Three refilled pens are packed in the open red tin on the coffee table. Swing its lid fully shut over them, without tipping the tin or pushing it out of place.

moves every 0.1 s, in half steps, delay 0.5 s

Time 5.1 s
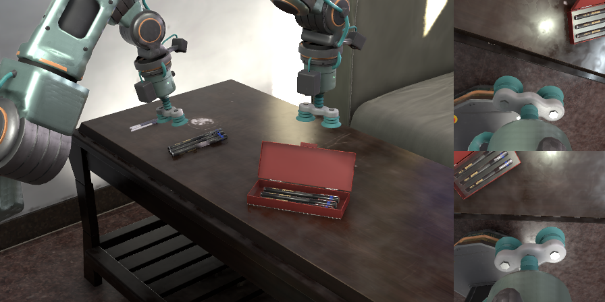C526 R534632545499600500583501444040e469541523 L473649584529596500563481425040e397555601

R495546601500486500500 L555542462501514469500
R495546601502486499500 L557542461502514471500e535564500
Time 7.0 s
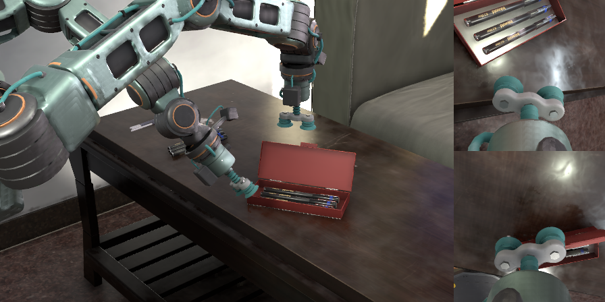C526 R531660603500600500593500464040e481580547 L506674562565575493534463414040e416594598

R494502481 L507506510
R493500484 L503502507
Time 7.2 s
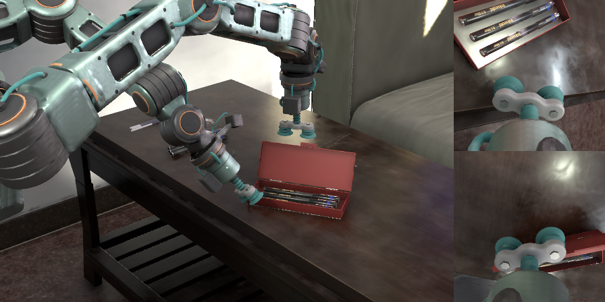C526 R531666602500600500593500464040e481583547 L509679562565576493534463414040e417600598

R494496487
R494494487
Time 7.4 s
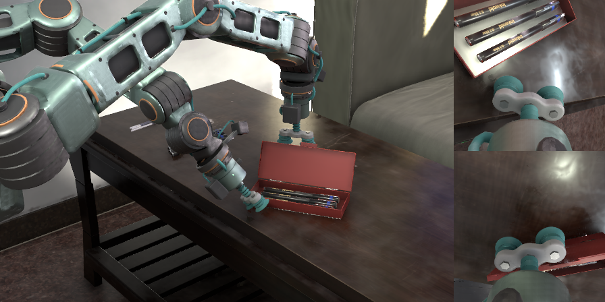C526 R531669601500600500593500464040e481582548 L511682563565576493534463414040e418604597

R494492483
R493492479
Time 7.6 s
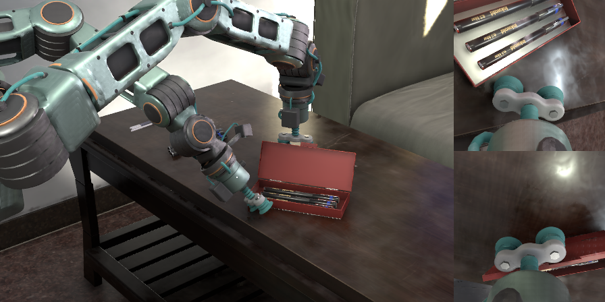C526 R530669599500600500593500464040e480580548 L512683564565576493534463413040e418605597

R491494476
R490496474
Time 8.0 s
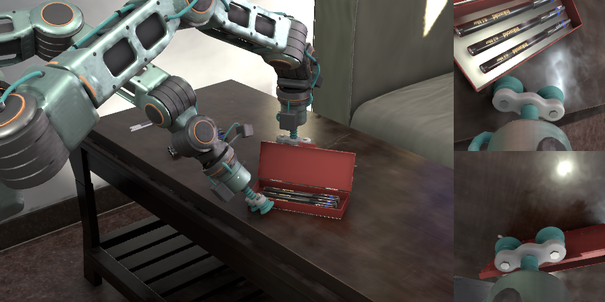C526 R529669596500600500593500464040e478577547 L512683565565576493534463413040e418605597

R489502476
R490506474
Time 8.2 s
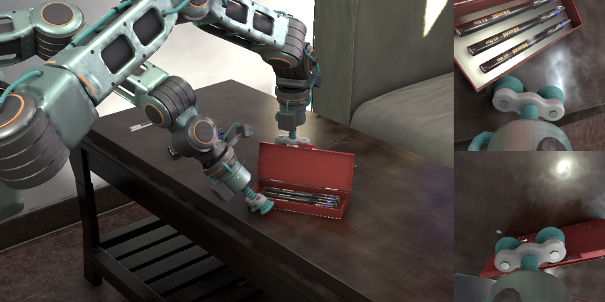C526 R528668593500600500593500464040e477574547 L512683565565576494534463413040e418605597

R491508476
R492510477
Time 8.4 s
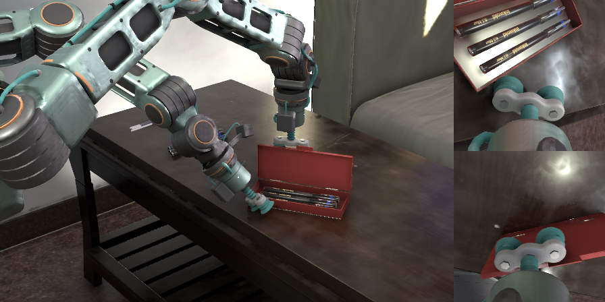C526 R527668590500600500593500464040e476572547 L512683565565576494534463413040e418605597

R490512478
R491512480 L489492496
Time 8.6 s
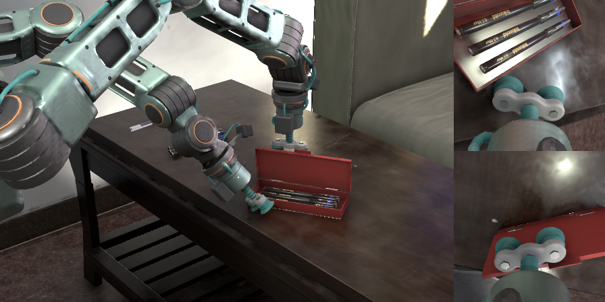C526 R526668588500600500593500464040e474570547 L512683565565576494534463413040e418605597

R492514482 L474480490
R494516483 L448470497
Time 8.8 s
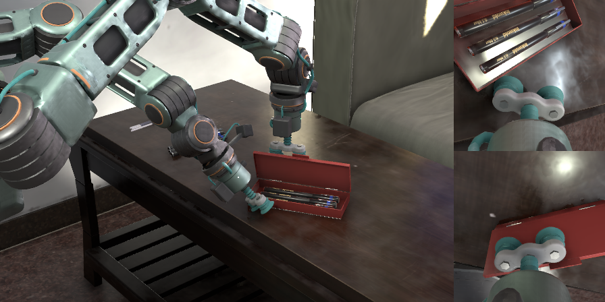C526 R525669585500600500593500464040e474569546 L512683565565576494534463413040e418605597

R494520481 L424466511
R492526482 L409460522
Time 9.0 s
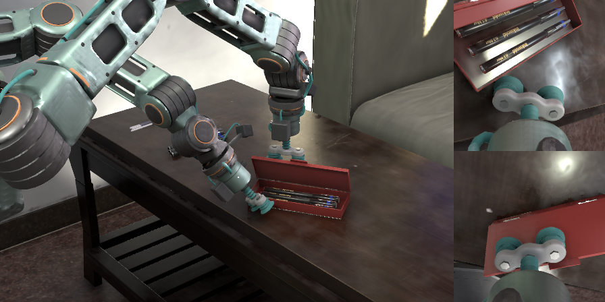C526 R524670583500600500593500464040e473568546 L512683565565576494534463413040e418605597

R493532484 L403454524
R496532486 L405450523
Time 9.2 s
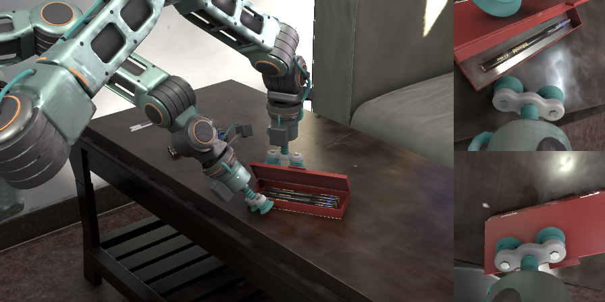C526 R523671581500600500593500464040e473568547 L511682564565575494534463413040e417603599

R497530488 L409444522
R500518491 L422444518
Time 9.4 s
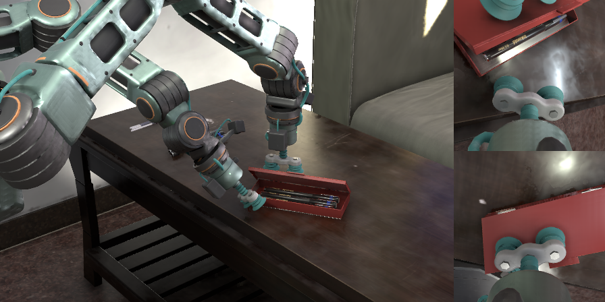C526 R522673579500600500593500464040e472569547 L505679564565575494534463413040e414598605

R507502490 L441452516
R522490481 L465468509
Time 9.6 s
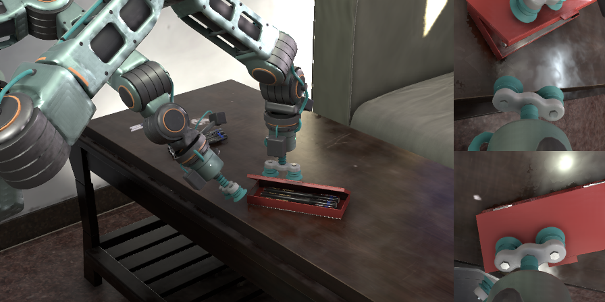C526 R521676577500600500593500464040e473570548 L495674567566575494534463413040e408591611

R536490464 L486484504
R534494465 L498496501
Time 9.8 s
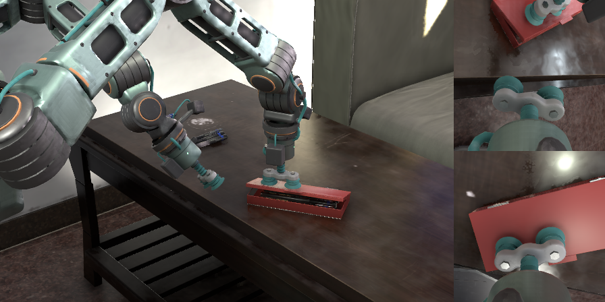C526 R521679576500600500593500464040e473571548 L485669569566575494534463414040e402585617

R518498481
hold
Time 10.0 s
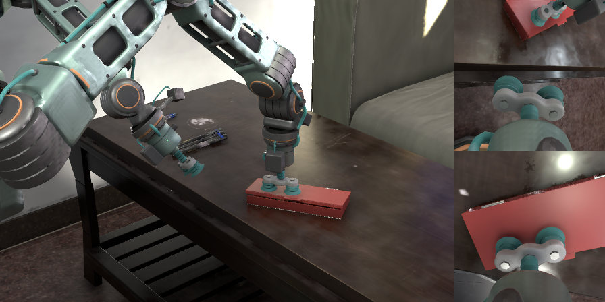C526 R521681575500600500593500464040e474572548 L477663571566575494534463414040e397580620

hold
R500502500
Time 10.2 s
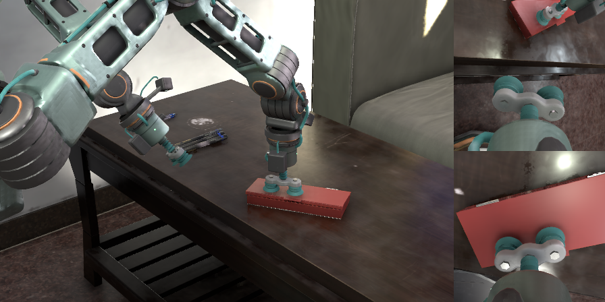C526 R524680573500600500593500465040e476571546 L474660571565575493534463414040e396578621

R500512500
R498522501500502500500
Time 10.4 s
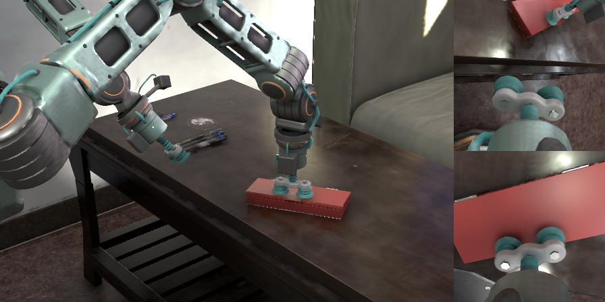C526 R527679569500600500593500464040e477571545 L474660571565575493534463414040e396578621

R499526503
R501524502
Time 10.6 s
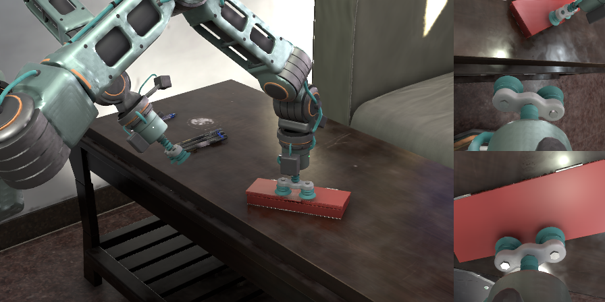C526 R527679569500600500593500464040e477571545 L474660571565575493534463414040e396578621

R500526500
R500528500
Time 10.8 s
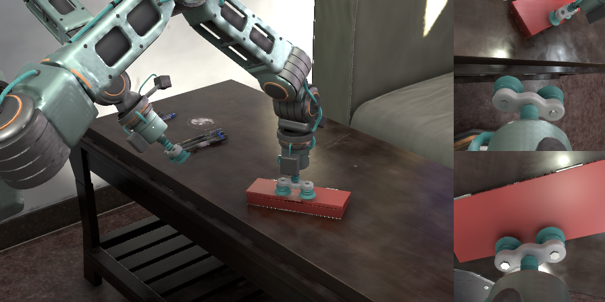C526 R527680569500600500593500464040e478572545 L474660571565576493534463414040e396578621

R500528500e500524511
R498532501e500526511
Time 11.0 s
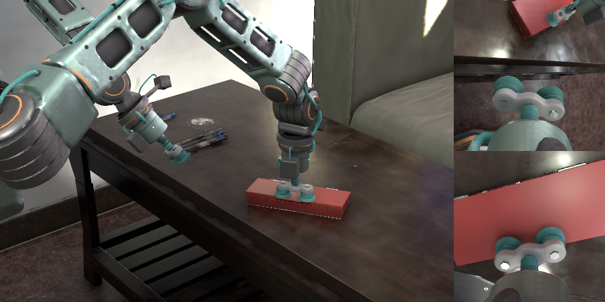C526 R527682569500600500593500464040e478574546 L474660571565576493534463414040e396578621

R498536501
R498540501
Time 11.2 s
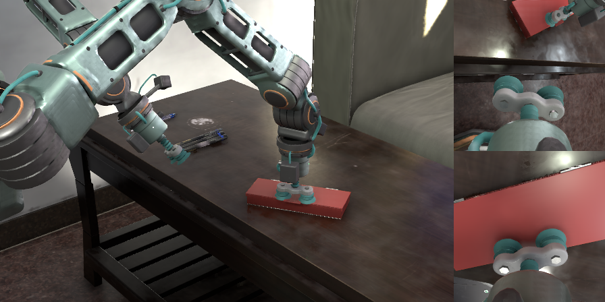C526 R527684569500600500593500464040e479575546 L474660571565575493534463414040e396578621

hold
R497540499
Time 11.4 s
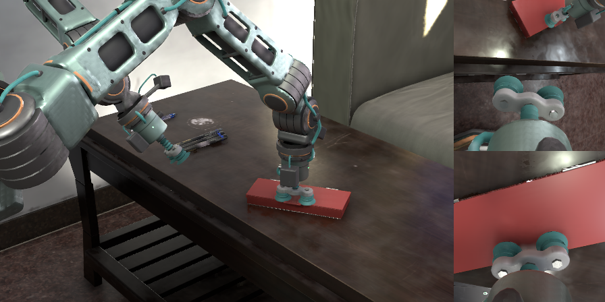C526 R527686569500600500593500464040e479576547 L474660571565575494534463413040e396578621

hold
hold
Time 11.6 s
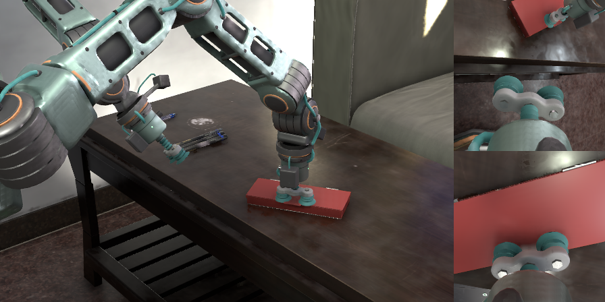C526 R527686569501600501593499463040e479577547 L474660571566575494534463413040e396578621

R497516499
R497492499
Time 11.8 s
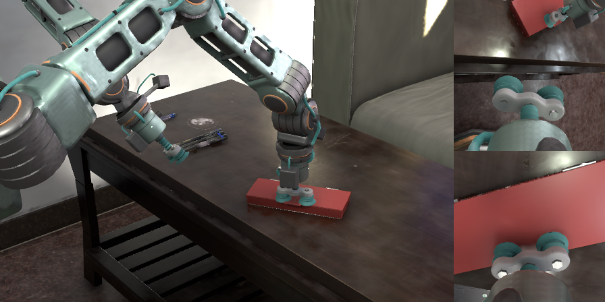C526 R527686569501600501593499463040e479577547 L474660571566575494534463413040e396578621

R498466501
R499438498
R501418493
R504408485
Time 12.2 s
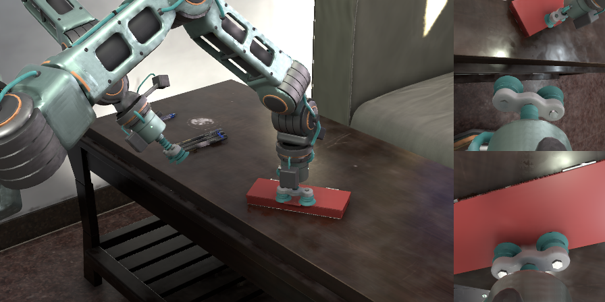C526 R527686569501600501593499463040e478577547 L474660571566575494534463413040e396578621

R507410477
R508420470
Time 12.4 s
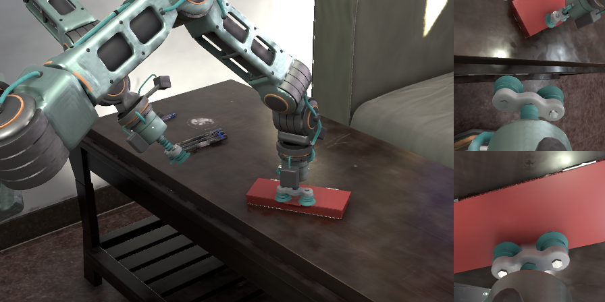C526 R527684569500600500593500464040e478574546 L474660572565576493534463414040e396578621

R508440470
R507460473
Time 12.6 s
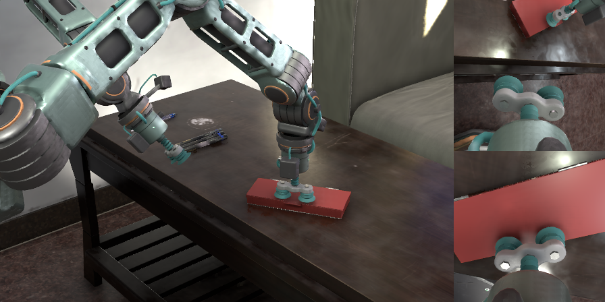C526 R527677569500600500593500464040e476568545 L474660572565576493534463414040e396578621

R506480484
R502494495
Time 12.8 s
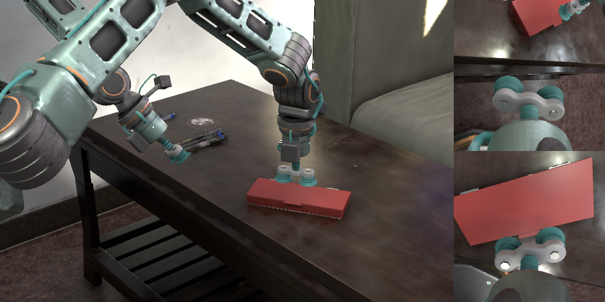C526 R528667567500600500593500464040e473562542 L474660571565576493534463414040e396578621

hold
hold
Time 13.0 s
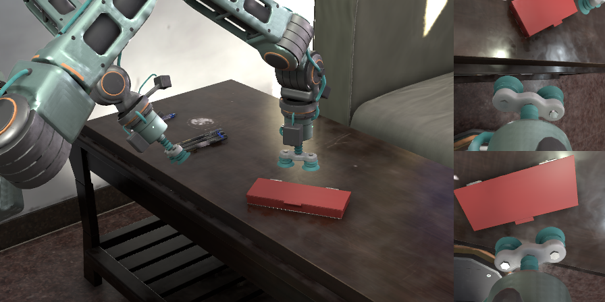C526 R529659564500600500593500464040e472557539 L474660571565576493534463414040e396578621

hold
hold
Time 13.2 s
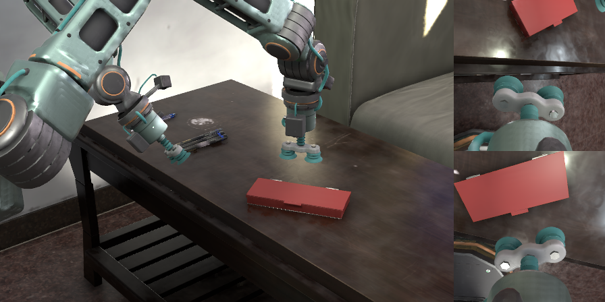C526 R530656561500600500593500464040e472555537 L474660571565576493534463414040e396578621

R500500500
hold
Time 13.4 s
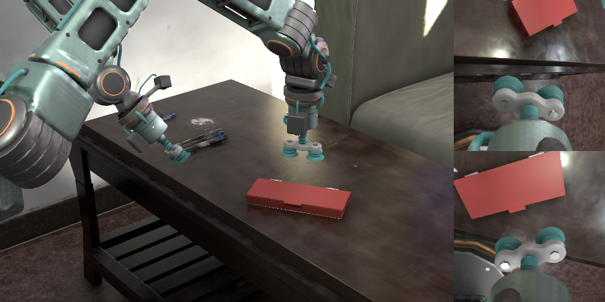C526 R530656561500600500593500464040e472555537 L474660571565576493534463414040e396578621

hold
hold
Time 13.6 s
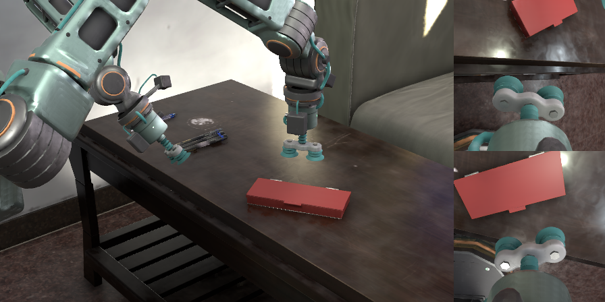C526 R530656561500600500593500464040e472555537 L474660571565576493534463414040e396578621

hold
hold
